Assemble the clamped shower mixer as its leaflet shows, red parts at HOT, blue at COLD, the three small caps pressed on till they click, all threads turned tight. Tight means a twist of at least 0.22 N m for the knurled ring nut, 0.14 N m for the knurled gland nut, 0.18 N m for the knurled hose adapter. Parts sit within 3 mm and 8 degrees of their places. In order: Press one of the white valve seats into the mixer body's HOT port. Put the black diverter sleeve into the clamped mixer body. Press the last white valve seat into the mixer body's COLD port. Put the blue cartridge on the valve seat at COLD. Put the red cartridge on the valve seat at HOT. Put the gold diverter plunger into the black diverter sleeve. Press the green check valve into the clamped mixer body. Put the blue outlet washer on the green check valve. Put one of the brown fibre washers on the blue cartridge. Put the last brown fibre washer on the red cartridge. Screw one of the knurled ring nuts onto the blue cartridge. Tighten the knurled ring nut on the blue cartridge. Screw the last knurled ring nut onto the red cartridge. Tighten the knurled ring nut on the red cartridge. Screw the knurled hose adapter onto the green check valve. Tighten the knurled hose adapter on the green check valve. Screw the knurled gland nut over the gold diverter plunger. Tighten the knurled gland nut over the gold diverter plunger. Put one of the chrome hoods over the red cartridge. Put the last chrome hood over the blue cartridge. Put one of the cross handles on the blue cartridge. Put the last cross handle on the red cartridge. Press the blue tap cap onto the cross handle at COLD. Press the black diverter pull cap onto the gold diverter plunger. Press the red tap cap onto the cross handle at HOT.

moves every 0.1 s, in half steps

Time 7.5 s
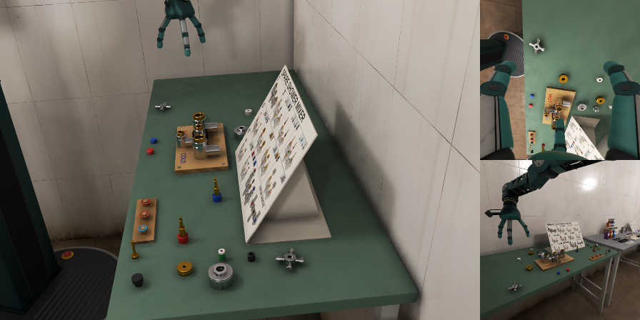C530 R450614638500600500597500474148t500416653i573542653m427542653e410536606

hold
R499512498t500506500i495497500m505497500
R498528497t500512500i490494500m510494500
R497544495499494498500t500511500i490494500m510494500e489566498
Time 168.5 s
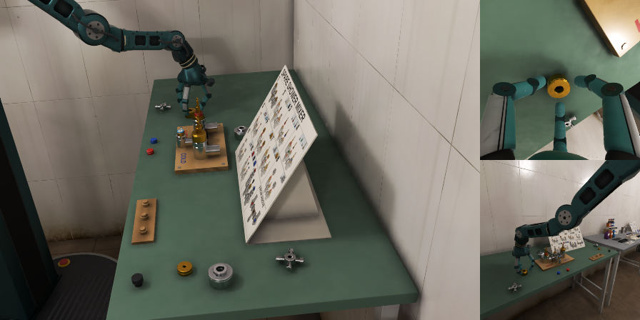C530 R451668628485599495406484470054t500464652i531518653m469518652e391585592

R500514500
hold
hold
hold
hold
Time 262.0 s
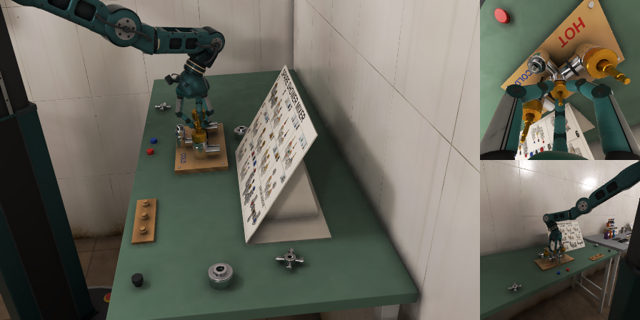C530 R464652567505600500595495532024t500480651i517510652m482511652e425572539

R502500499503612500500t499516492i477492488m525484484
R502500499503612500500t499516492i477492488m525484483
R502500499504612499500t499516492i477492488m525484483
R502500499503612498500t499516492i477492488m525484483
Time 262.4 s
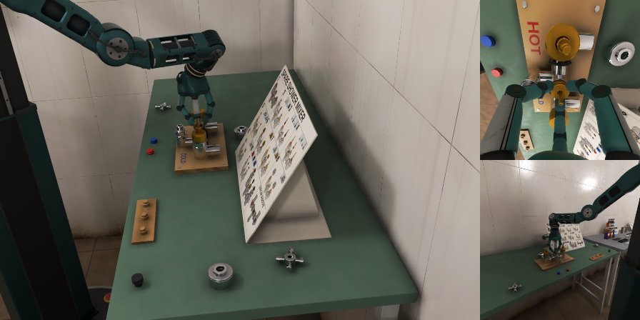C530 R464652568504600497588495452024t500480651i517510652m482510652e420583530

R502500499502612499500t499516492i477492488m525484484
R500500497502612499500t499516492i477492488m525484484
R500500497503612498500t499516492i477492488m525484483
R500500497503610498500t499517492i477492488m525484483
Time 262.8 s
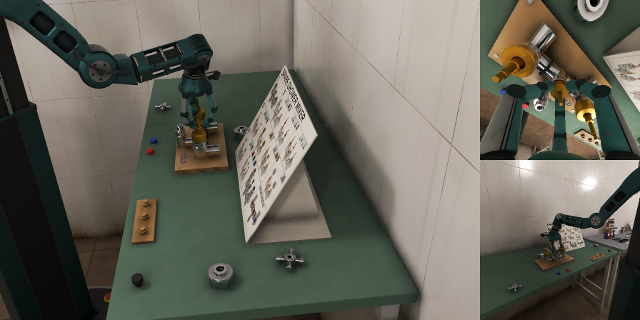C530 R465652567500600495524495403024t500480652i517510652m482510652e410593523

R500500497500610497500t499517492i478492488m525484484
R500500497500612497500t499517492i478492488m525484484
R500500497500604497500t499517492i478492488m525484484
R499500498502566496500t499517492i478492488m524485484
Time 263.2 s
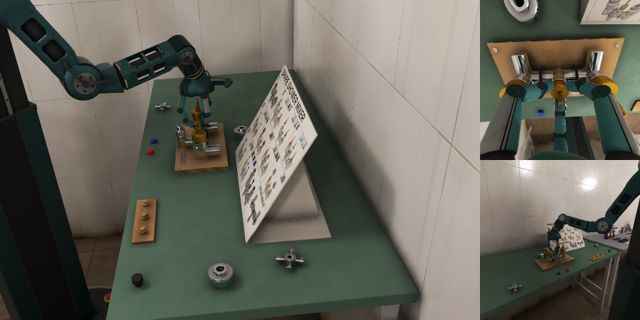C530 R465652567496600496447494415024t500480652i517510652m482511652e401598521

R500500500t499517492i478492488m525484484
Rt499517492i478492488m524484484
Rt499517492i478492488m524484484
Rt499513494i483494492m519488489
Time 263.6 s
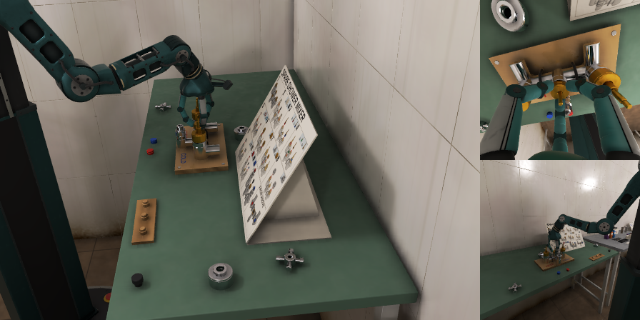C530 R465652567497600497439496421024t500480652i517510652m482511652e399599521

R499498498500498500500t500504498i494498498m507496497
R497498500500496500500t500499500i501500500m499500500
R497498500500494500500t500499500
R497498500500484500500t500499500i501501500m499501500
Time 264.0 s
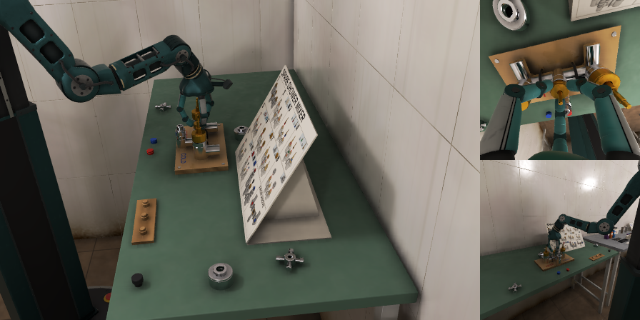C530 R465652567497600496441496420028t500477652i519511652m480511652e399599521

R497500500500446500500t500498500i502501500m498501500
R499500498500406500500t500497500i503502500m497502500
R500498500500386500500t500498499i503502499
R503498500500382500500i502501499
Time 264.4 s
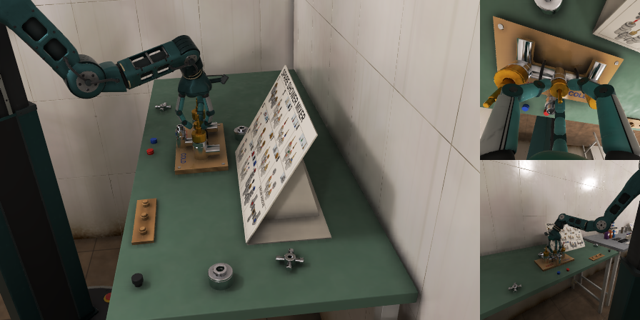C530 R464652567500600495496495400034t500474652i521512652m478513652e405596521

R503498500500382500500i502501500
R503498500501382502500t500500501
R500498500501384502500t500499501m499501500
R500498500500384500500i501501501
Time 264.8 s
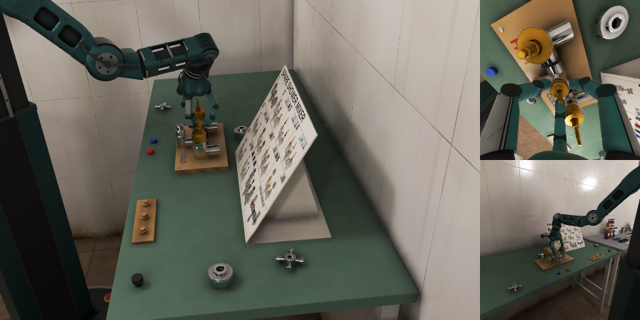C530 R464652567504600497574495433036t500473652i523513652m477513652e417587527

R500500500500382500500
R501498502500382500500
R500498500498384501500
R500498500498384501500
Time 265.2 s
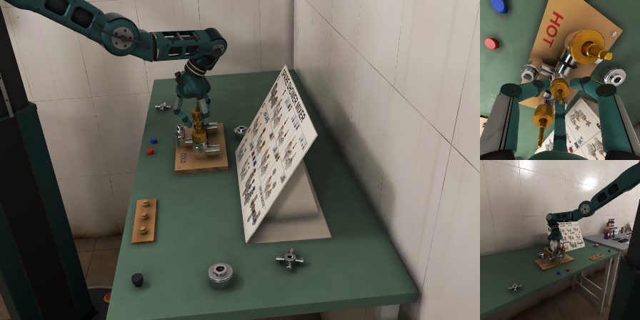C530 R464652567505600501599495514038t500473652i524514653m476514652e425574536

R498498501500382500500
R498500501500382500500
R500500500499382498500
R501500502500382497500
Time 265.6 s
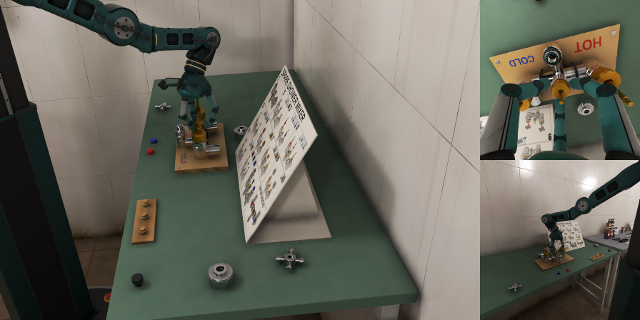C530 R464652567502600504561496579038t500473652i524514653m476514652e422573542

R500502500500382497500
R500502500500382497500
R500500500499382498500
R500500500499382498500
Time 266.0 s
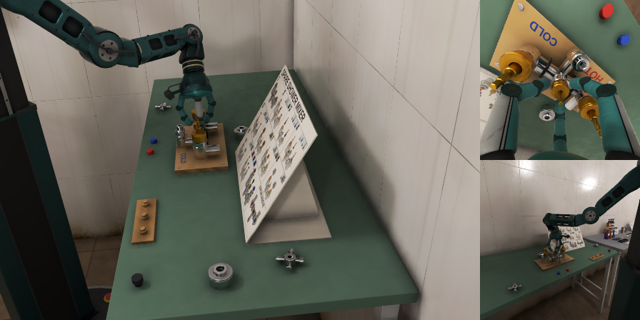C530 R464652567498600505468495594038t500473652i524514653m476514652e410586538

R500500500500382497500
R500502500502382499500
R500500500502382499500
R500500500502384499500
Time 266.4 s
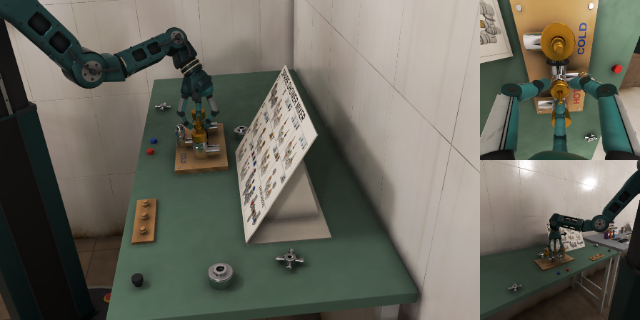C530 R464652567495600501406495535038t500473652i524514653m476514652e401595530

R500500500502384499500
R500500500502390499500
R500500500503430498500
hold
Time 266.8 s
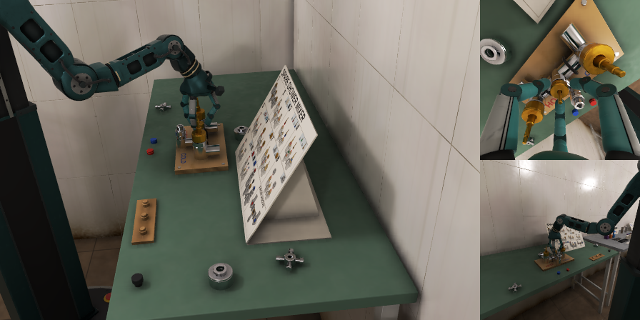C530 R464652567496600498407496464038t500473652i524514653m476514652e397599523

hold
hold
R500500500
Rt500502500i497498500m502499500
Rt500505500i495497500m504498500
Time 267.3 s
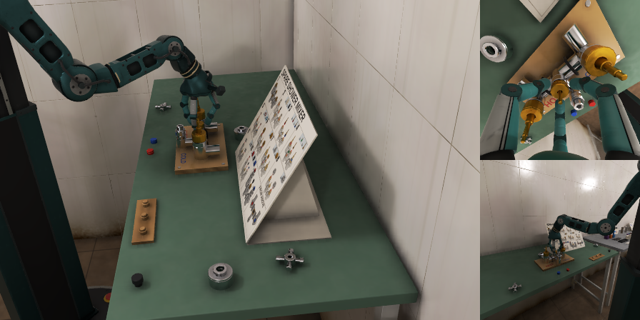C530 R464652567496600499407496463036t500474652i523513653m477513652e397599523

R500500500498502501500
R500500500498504501500t500505500i495497500m504498500
R498500501500504500500t500500501i495497500m504497500
R499500498500506500500t500499500i495497500m501500500
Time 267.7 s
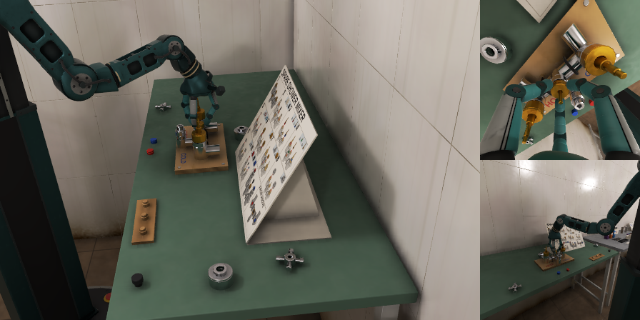C530 R464652567496600498406495465028t500477653i518511653m480512653e397599523

R499500498500508500500t500505498i494496497m506497498
R500500500500512500500t500514494i486492491m514492492
R500500500500522500500t500520490i479487485m523486486
R498500501500558500500t500521490i477487485m524486485
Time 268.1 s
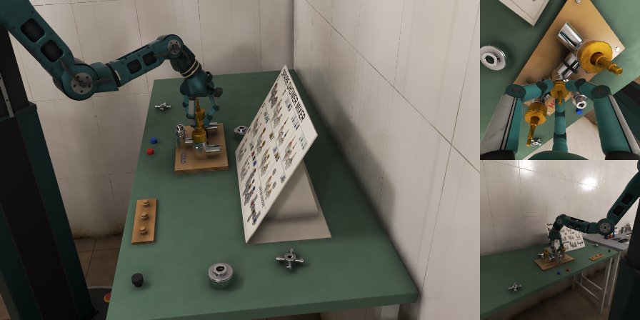C530 R464652567495600499402495480025t500479652i516509652m481511652e397599524

R497500500500594500500t500519491m523486486
R497498500500612500500
R498498501498618501500
R500500500498618501500
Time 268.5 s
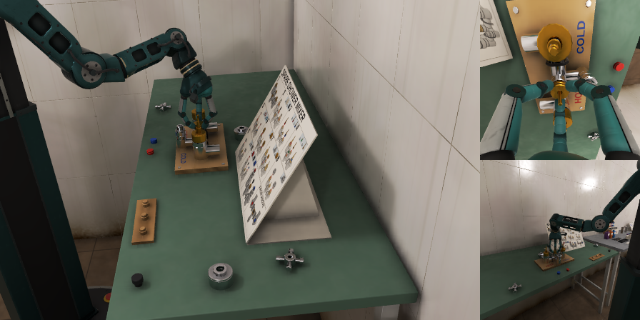C530 R464652567496600503419495558024t500479652i516510652m481511652e401595531

R500498500498616501500
R500498500498616501500
R500498500498618501500
R501498502498618501500
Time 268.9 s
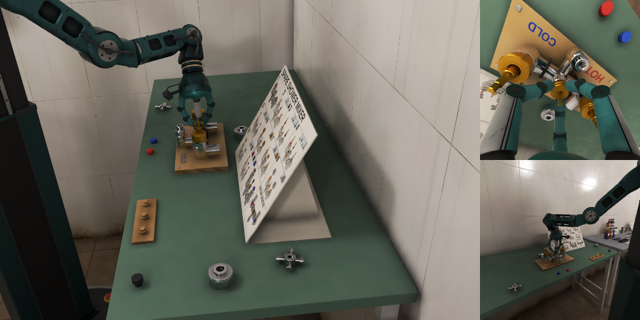C530 R464652567500600505492495600024t500479652i517510652m481511652e411585539

R502498499500616503500
R502498499501616502500
R502498499501618502500
R502498499501618502500
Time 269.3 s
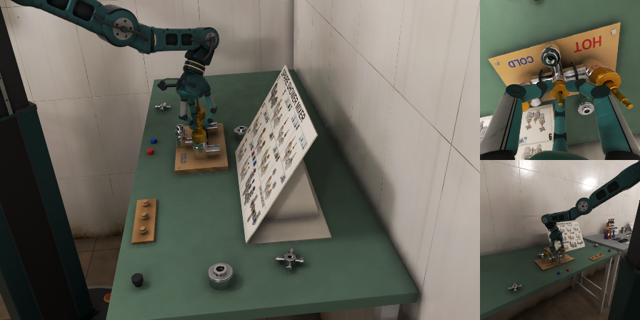C530 R464652567504600503571495571024t500479652i517510652m481511652e423573542

R502498499501618502500
R502498499501616502500
R502498499503616500500
R502498496503618500500
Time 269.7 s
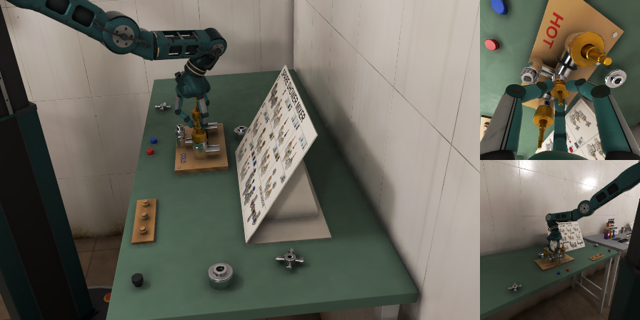C530 R464652568505600499600495492024t500479652i517510652m481511652e424575536

R502498496503618500500
R500498497503618500500t500519491i478486486m522486487
R500498497502618499500i477486486m521486487
R500498497502618499500i477486486m521486487
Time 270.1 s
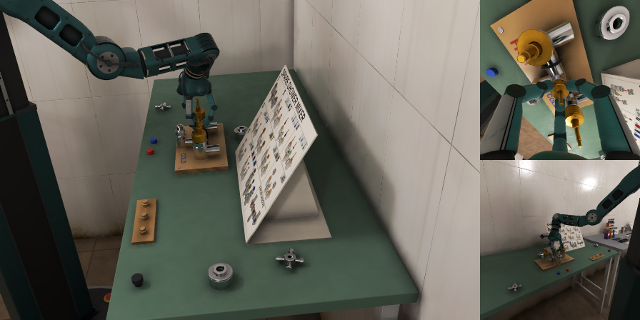C530 R464652567503600495567495426024t500479652i517510652m482511652e416587527

R500498497502618499500i477486486m521486487
R499500496502618499500i478486486m521486487
R499500496502616499500i478486486m521486487
R499500496500616497500i478486486m521486487
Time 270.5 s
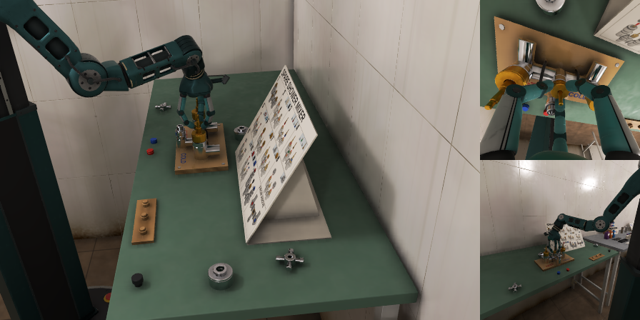C530 R464653567498600495476495403024t500479652i517510652m482511652e405596522

R499498498500610497500i478486486m521486487
R499498498500570497500i478486486m521486487
Ri478485486m521486487
Ri478485486m521486487
